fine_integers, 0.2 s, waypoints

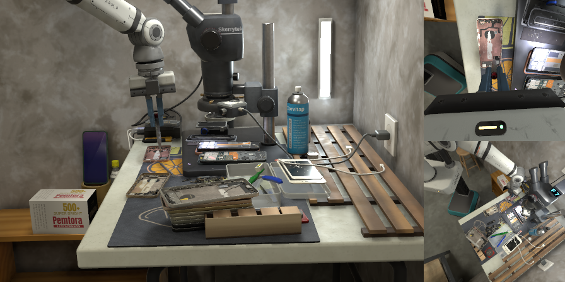R 61 716 99, 3 4 -100, 61 79 6, 10. Camera 1230 -196 450, -70 66 -27, 69 72 -4
6051,71625,9861,10171,29526,835,971

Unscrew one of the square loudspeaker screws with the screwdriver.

6122,71640,9640,2569,30906,758,59
